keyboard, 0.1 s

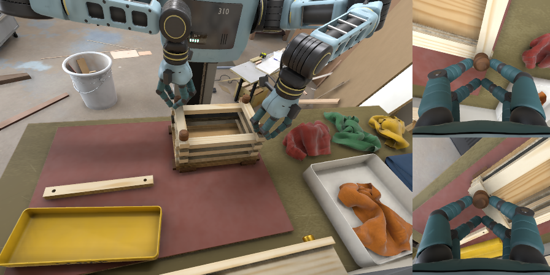R -46 384 461, 0 100 0, 93 0 -36, 24, tips 19 -21 131, 19 20 131, -19 8 128, -19 -7 127. L 219 385 369, 0 100 0, 90 0 43, 24, tips 18 20 131, 19 -20 131, -19 -8 127, -19 7 128. Base. Camera 551, 9 76 65, 99 -12 0

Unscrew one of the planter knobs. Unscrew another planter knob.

R> a2 e7 z10 thumb 0 -3 0 index 0 3 0 middle 0 8 2 ring 0 -9 2 L> a1 s1 e6 z11 thumb 0 2 0 index 0 -3 0 middle 0 -8 2 ring 0 8 2
